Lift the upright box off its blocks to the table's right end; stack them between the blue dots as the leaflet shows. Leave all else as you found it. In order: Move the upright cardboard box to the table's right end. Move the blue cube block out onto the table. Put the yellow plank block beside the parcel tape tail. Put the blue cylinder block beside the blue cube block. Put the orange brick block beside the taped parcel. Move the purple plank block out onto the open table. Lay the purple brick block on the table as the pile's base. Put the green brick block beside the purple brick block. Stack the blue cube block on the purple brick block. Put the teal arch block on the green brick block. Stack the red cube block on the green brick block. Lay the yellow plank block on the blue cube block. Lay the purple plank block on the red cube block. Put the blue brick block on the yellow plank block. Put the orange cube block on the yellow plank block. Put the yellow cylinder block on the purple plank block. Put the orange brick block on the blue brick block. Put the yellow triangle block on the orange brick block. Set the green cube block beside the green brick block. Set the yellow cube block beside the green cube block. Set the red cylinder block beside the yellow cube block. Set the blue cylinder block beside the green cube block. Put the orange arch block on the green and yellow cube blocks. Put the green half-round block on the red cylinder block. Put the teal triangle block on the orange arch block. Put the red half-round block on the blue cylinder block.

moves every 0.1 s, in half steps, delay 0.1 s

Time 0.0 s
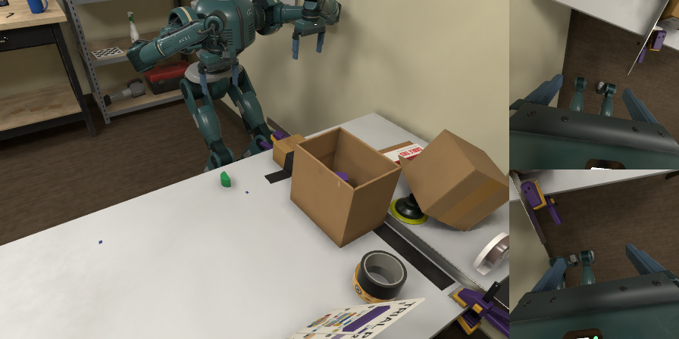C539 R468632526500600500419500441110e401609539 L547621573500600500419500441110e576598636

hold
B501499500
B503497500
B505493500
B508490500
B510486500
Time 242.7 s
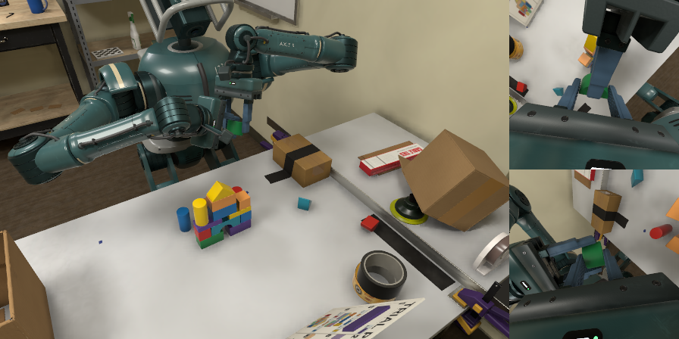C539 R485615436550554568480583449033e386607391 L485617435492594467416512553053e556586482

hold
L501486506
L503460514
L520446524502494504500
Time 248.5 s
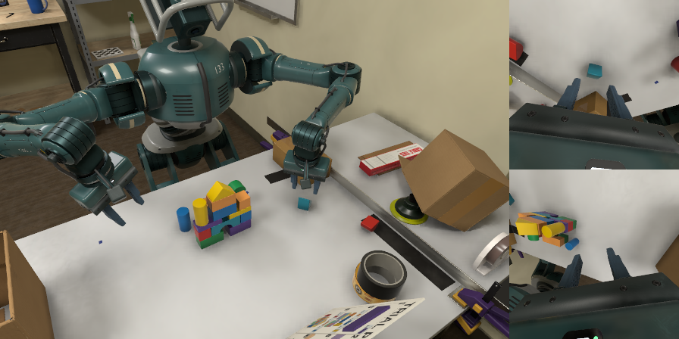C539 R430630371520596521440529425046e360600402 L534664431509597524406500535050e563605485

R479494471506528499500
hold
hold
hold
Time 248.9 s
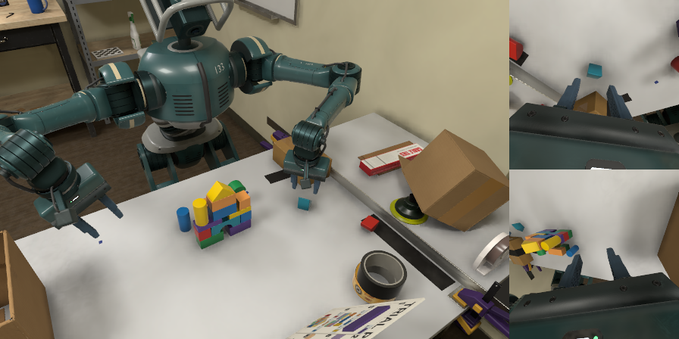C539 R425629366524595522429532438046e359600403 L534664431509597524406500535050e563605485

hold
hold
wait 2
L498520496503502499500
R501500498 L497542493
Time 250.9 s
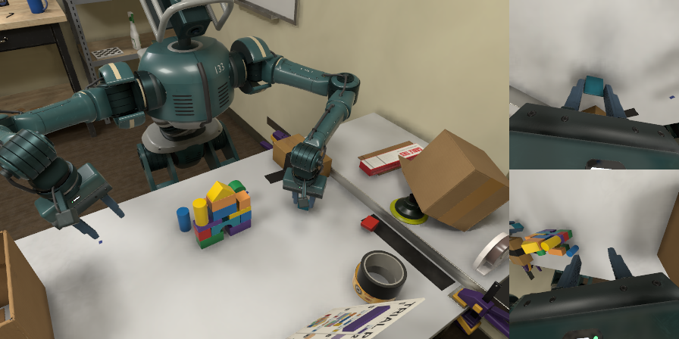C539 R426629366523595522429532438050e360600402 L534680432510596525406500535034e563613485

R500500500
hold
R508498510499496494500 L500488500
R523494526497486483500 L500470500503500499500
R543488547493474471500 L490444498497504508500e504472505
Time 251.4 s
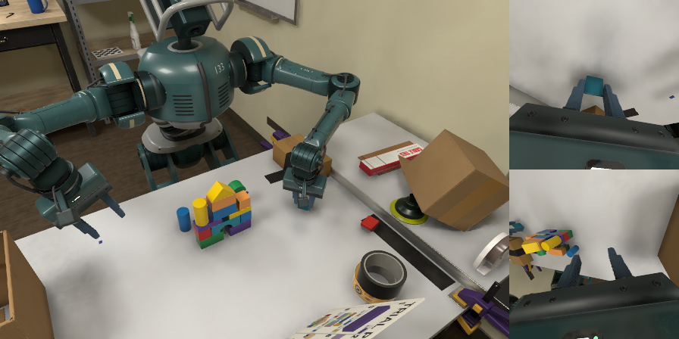C539 R427629367526594521431533436050e359601403 L534678432510596525406500535033e563612485

R561482567491464457500 L469418493486510520500e512464521
R572476582489458449500 L444406490473514535500e521472536
R576476587489456446500 L421408487464520548500e524490543
R579474589490454444500 L409408483459522556500e524504546
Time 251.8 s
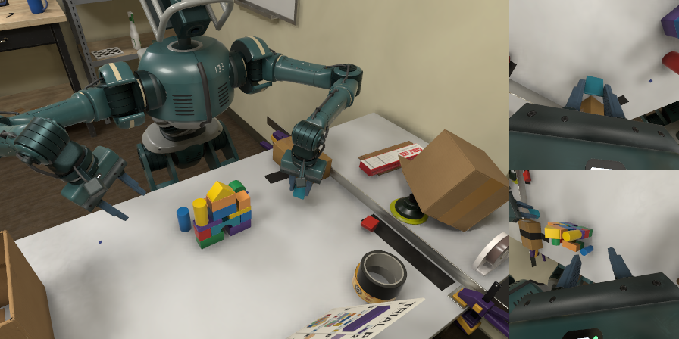C539 R440625381547585525462545419050e353604406 L526662431494599513410489543033e567607491

R577474590490454444500 L407406484456524560500e521510544
R574472590490454444500e496512502 L407404484455524561500
R574472593488454443500 L404402484455524561500
R576476591490456447500 L407402487456524560500
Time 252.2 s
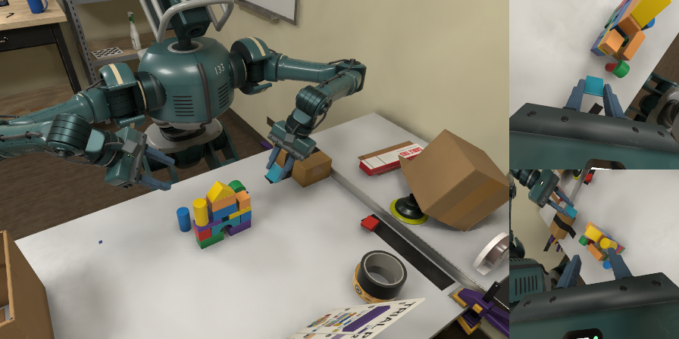C539 R454620398565567536503545411050e352606407 L509645428459591490426473561033e570608497

R576488587491460453500 L409404488456524560500
R568498571494472467500 L425414489462520551500
R554510552496484481500 L441432493473516539500
R533512530e521500488 L463460497483510525500
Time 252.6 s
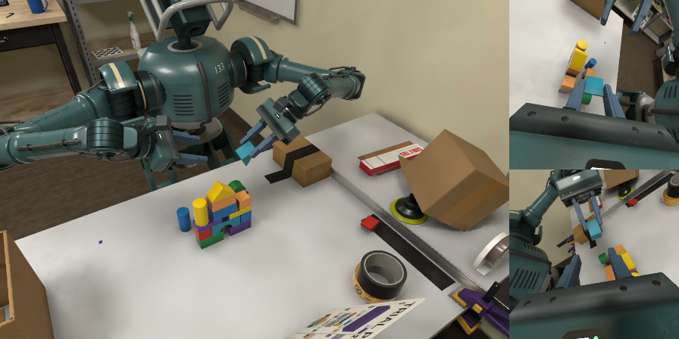C539 R469617415571548551540532414050e358609403 L491625425425561476449469580033e570616499

R516508511 L484484499
hold
R500500500
hold
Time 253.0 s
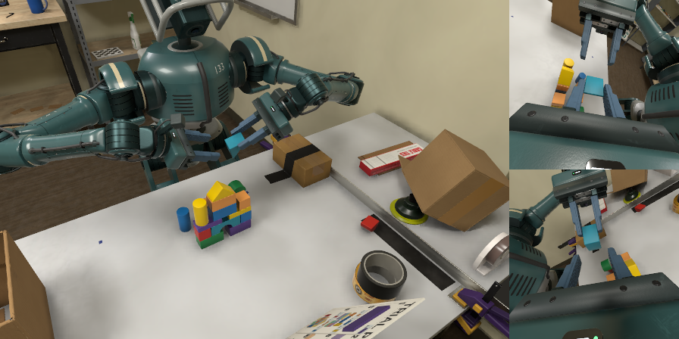C539 R473619419572546553543530415050e361609401 L486619425417551476456470585033e570619498

hold
L501500498
R498500499
hold
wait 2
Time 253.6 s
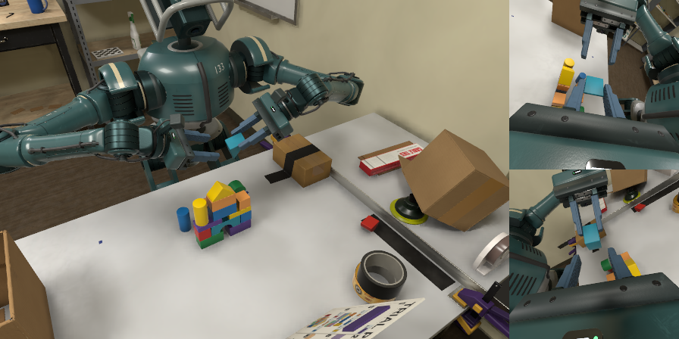C539 R473619419572546553543531415050e361609401 L486619425417551476456470585033e570619498

R517514514502502494500
R532526527502502490500
R543532532
R544526531
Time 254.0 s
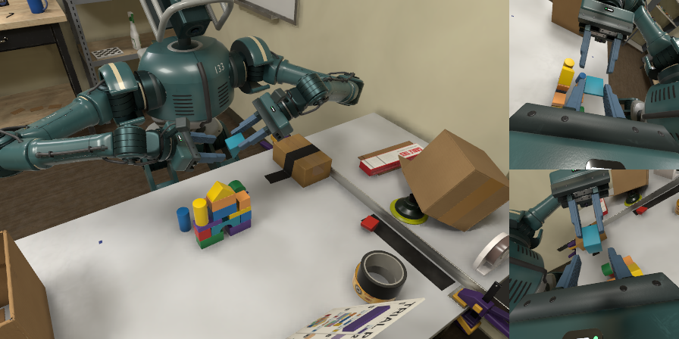C539 R478623423574542553544530415050e363611399 L486619425418551476456470585033e570619498

R538520526
R526514518
R513508509
hold
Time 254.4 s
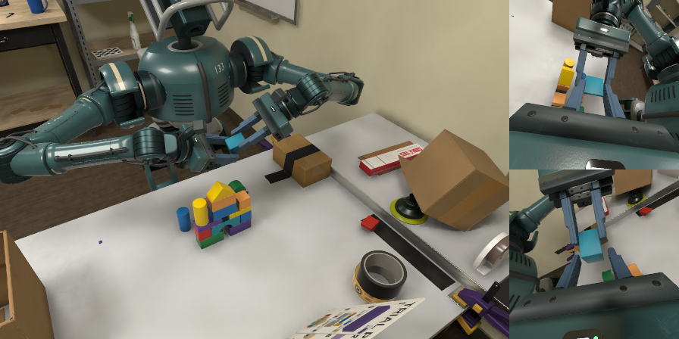C539 R484626427574542553544530415050e368612397 L486619425418551476456470585033e570619498

hold
R500500500
R500500500498500499460
R500500500498500499460
R500500500500500500460
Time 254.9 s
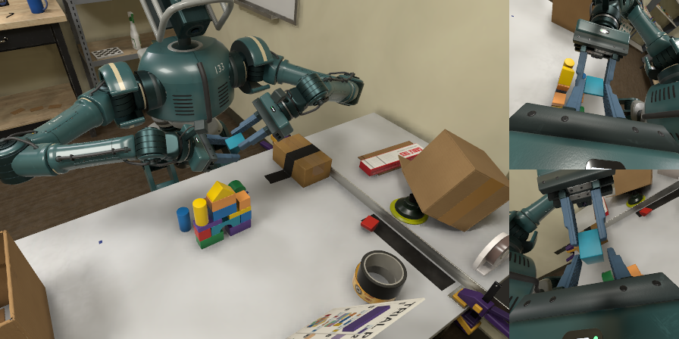C539 R485626428574542552544529415039e369612397 L486619425417551476456470585033e570619498

R500500500500500500461
hold
hold
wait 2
L499500502499500502514
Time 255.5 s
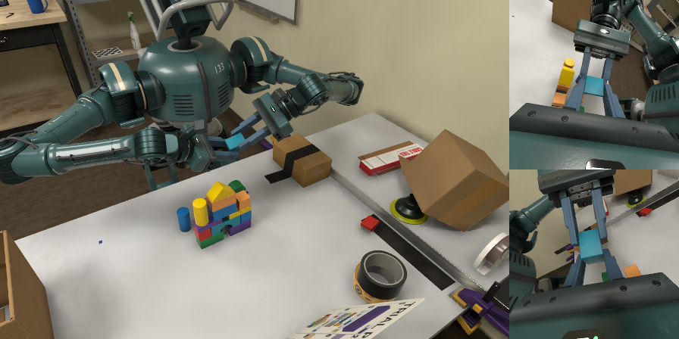C539 R484626428574542552544529415033e369612397 L487619425418551475456470585033e570619498

L499500502499500502512
hold
hold
L510494502
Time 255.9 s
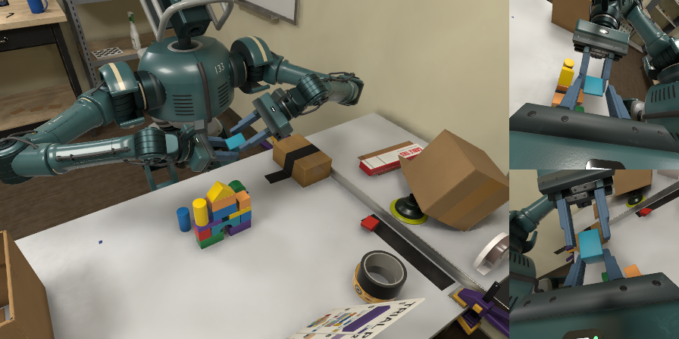C539 R485626428574542552544529415033e369612397 L486619425417550475456470585045e570619498

L530482509
L556472517504496498500
L577470522511490495500
L587484526523478492500e521468561
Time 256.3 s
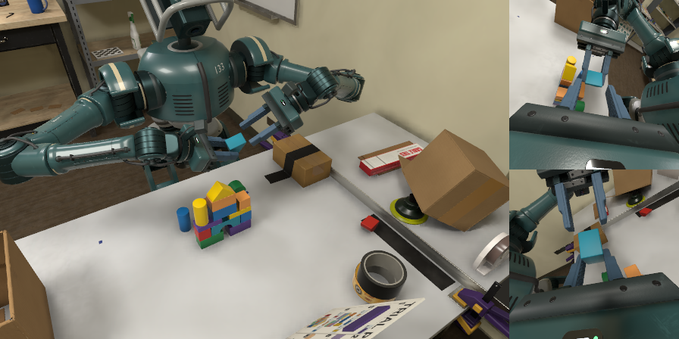C539 R484626428574542552544529415033e369612397 L497615428419552474453468582045e572617504

L588506527535462488500
R496508499495500507500 L588522527543452484500
R488520499486496517500 L588528527546448483500
R478534500474492531500e516462494 L587528529546448483500
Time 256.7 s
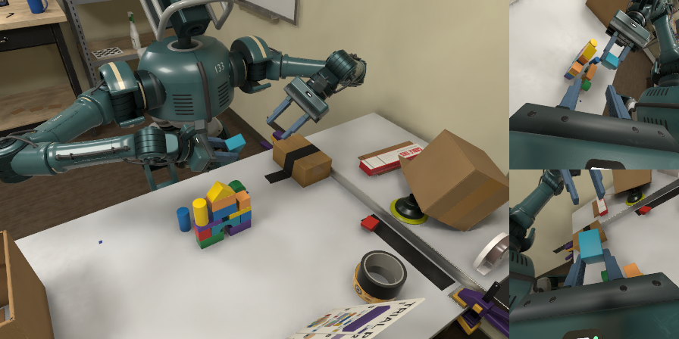C539 R484627427573545551543528414033e369611397 L513617433431566468431456558045e575612514

R468548497462488541500e527448492 L589530530549450483500
R460556494456486550500e536442491 L589528530549450483500
R455558491452486552500 L588526531547450481500
R454558490451486554500 L587526533546450483500
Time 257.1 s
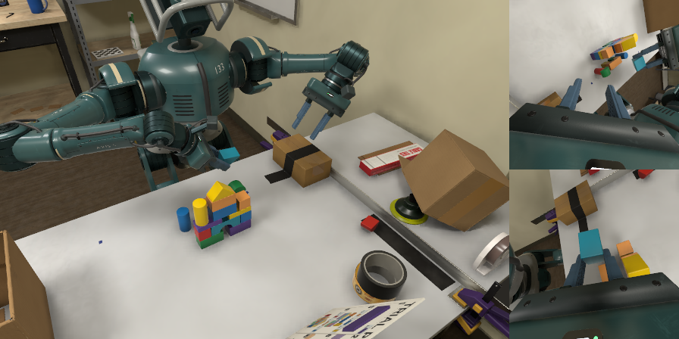C539 R476639427546580537544516412033e376599395 L534623440454585474411455507045e576605522

R454556490450486555500 L584526534543450484500e499480509
R456560489454486553500 L570522529537458485500e498478506
R459566489457486548500 L553514522530470489500e498486499
R468568490468490536500 L531508512517482493500
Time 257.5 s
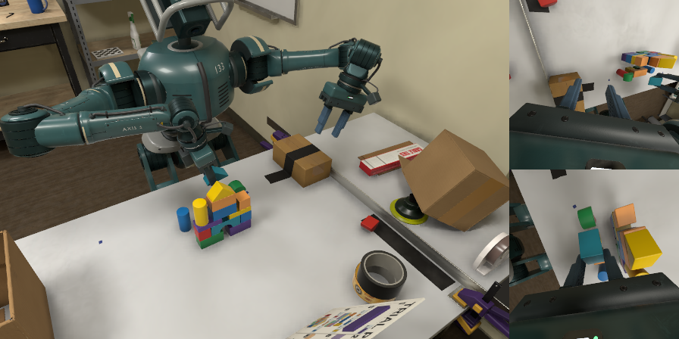C539 R466652424509599509550503413033e391591393 L549628446470594487411467469045e575602524

R482560495481494521500 L512504504
R493544500
R499520502
R500504500500500500500
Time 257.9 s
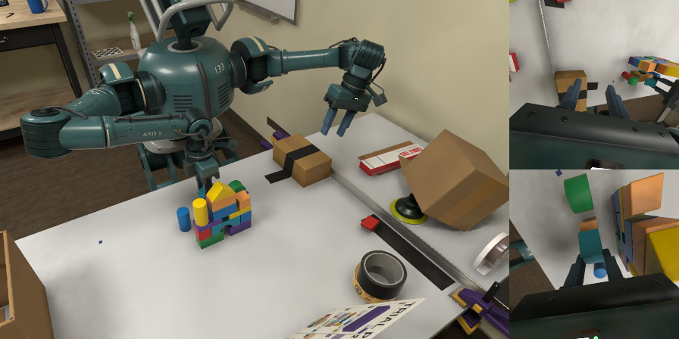C539 R464661424500600501552501415033e397592392 L550628447471595489412469465045e575602523

R500500500
hold
R500510500
R498524499
R497532498499500502500
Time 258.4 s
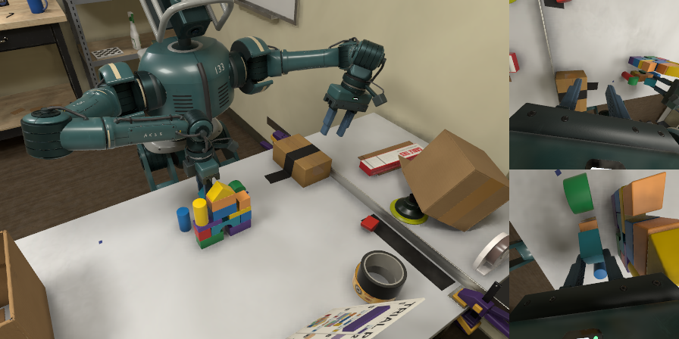C539 R464662424500600501552501415033e397592392 L550628447472595489411469465045e575602523

R498526499e507508497
R500516500e501498498
Re500498500
hold
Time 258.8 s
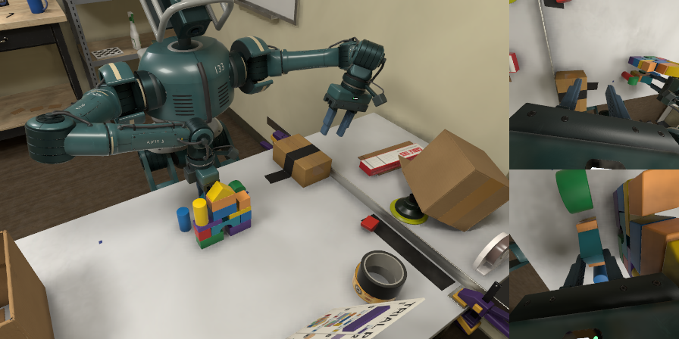C539 R464667423500600500552500415033e398594392 L550628447472595489411469465045e575602523

hold
hold
R500500500500500500500
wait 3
R500500500500500500514 L500500500502500501505
R500500500500500500513
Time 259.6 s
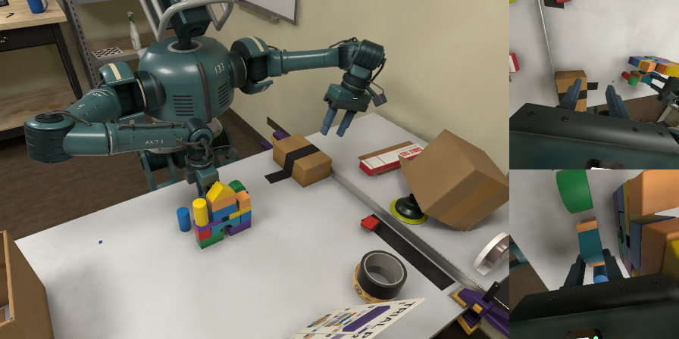C539 R464667423500600500552500415033e398594392 L550628447472595489411469465045e575602523

L500500500500500500500
hold
R500492500 L503506495499506497500
R500472500 L515518479502518494500
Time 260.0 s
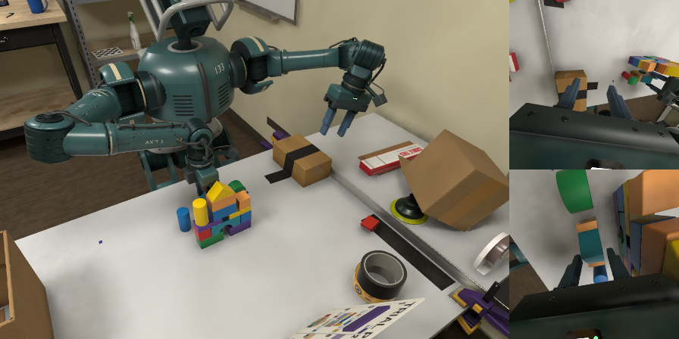C539 R464667423500600500552500415046e397594392 L550628446471595489411469465050e575602523

R500446500500502500500 L526534459504536488500
R499416497502504501500 L538550439504554483500
R496396492504512501500 L544560426505564479500
R488384482507526500500e460452519 L550566418506570477500
